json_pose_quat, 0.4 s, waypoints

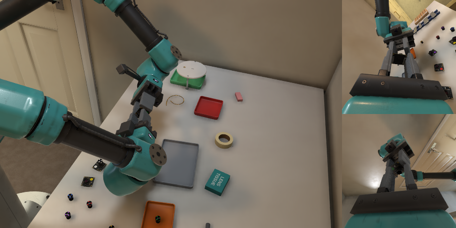R 657 -41 179, -1 100 0, -86 -1 -51, 25. L 659 -8 182, 0 -100 0, -52 0 -85, 31. Camera 790 -651 765, -6 74 -67, 99 10 3
{"right": {"position": [0.657, -0.041, 0.179], "rotation": [0.612, -0.616, 0.349, 0.352], "gripper": 0.025}, "left": {"position": [0.659, -0.008, 0.182], "rotation": [0.193, 0.191, -0.680, 0.681], "gripper": 0.031}}

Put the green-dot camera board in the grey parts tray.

{"right": {"position": [0.657, -0.038, 0.179], "rotation": [0.613, -0.615, 0.349, 0.353], "gripper": 0.000}, "left": {"gripper": 0.000}}
